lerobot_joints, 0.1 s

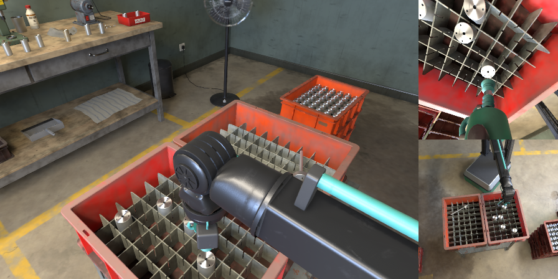R joints -46 95 203 203 0 -94 46, 669 632 123, 0 0 -100, 0 -100 0, 40. Torso joints 619. Camera 400 649 554, 80 -7 -60, -9 -100 0
{"j1.pos": -45.6, "j2.pos": 94.5, "j3.pos": 203.0, "j4.pos": 203.0, "j5.pos": 0.0, "j6.pos": -94.3, "j7.pos": 45.6, "grip.pos": 100, "t1.pos": 618.8}

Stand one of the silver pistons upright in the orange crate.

{"j1.pos": -45.6, "j2.pos": 94.4, "j3.pos": 202.5, "j4.pos": 202.6, "j5.pos": 0.0, "j6.pos": -94.1, "j7.pos": 45.5, "grip.pos": 100, "t1.pos": 618.8}
